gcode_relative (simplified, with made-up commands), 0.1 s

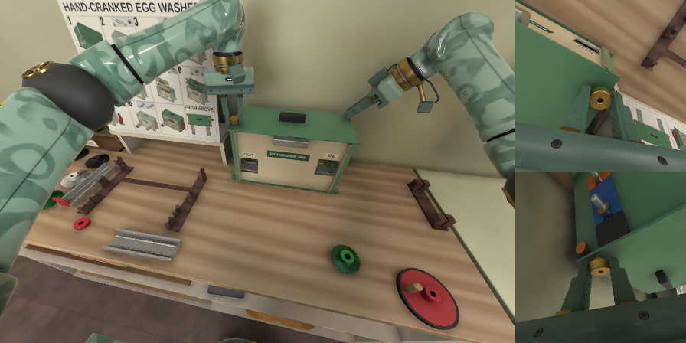R 712 -160 227, 25 54 -81, -91 41 0, 24. L 618 161 224, 0 0 -100, -27 96 0, 25. Base. Head 11 45. Camera 199 15 455, 69 13 -71, 19 -98 0

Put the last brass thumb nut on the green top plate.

T1 G91 G1 X-0.1 Y0.9 Z0.3 A0.0 B0.1 C-10.5 S0.0
T2 G91 G1 X-0.8 Y0.1 Z-0.1 A0.0 B0.1 C-10.9 S15.1
M100 (base) -0.1 -0.1 0.0
